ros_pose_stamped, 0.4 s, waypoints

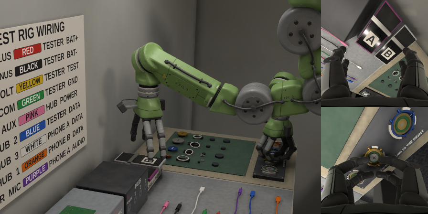R 212 -30 825, 1 0 -100, -47 -88 -1, 17, tips 18 -17 131, 18 16 131, -18 10 128, -18 -10 128. L 434 357 932, 1 0 -100, 88 -48 1, 126, tips 18 74 147, 18 -74 147, -18 -74 147, -18 74 147. Base. Camera -363 1279 1412, 61 -74 -29, -77 -64 2
right_pose: {position: {x: 0.2118, y: -0.0304, z: 0.8245}, orientation: {x: -0.970, y: 0.242, z: -0.002, w: 0.003}}
right_gripper: {position: 0.0173}
right_thumb: {thumb_x: 0.0184, thumb_y: -0.0173, thumb_z: 0.1309}
right_index: {index_x: 0.0184, index_y: 0.0159, index_z: 0.1310}
right_middle: {middle_x: -0.0184, middle_y: 0.0100, middle_z: 0.1283}
right_ring: {ring_x: -0.0184, ring_y: -0.0096, ring_z: 0.1283}
left_pose: {position: {x: 0.4338, y: 0.3574, z: 0.9322}, orientation: {x: 0.860, y: 0.510, z: 0.002, w: 0.003}}
left_gripper: {position: 0.1261}
left_thumb: {thumb_x: 0.0184, thumb_y: 0.0740, thumb_z: 0.1466}
left_index: {index_x: 0.0184, index_y: -0.0741, index_z: 0.1465}
left_middle: {middle_x: -0.0184, middle_y: -0.0741, middle_z: 0.1465}
left_ring: {ring_x: -0.0184, ring_y: 0.0741, ring_z: 0.1465}
base: {forward: 0.0000, left: 0.0000, turn_left: 0.000}

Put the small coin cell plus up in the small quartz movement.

right_pose: {position: {x: 0.2120, y: -0.0303, z: 0.8288}, orientation: {x: -0.970, y: 0.242, z: -0.002, w: 0.003}}
right_gripper: {position: 0.0193}
right_index: {index_x: 0.0184, index_y: 0.0182, index_z: 0.1309}
right_middle: {middle_x: -0.0184, middle_y: 0.0170, middle_z: 0.1303}
right_ring: {ring_x: -0.0184, ring_y: -0.0176, ring_z: 0.1306}
left_pose: {position: {x: 0.4337, y: 0.3574, z: 0.9323}, orientation: {x: 0.860, y: 0.510, z: 0.003, w: 0.004}}
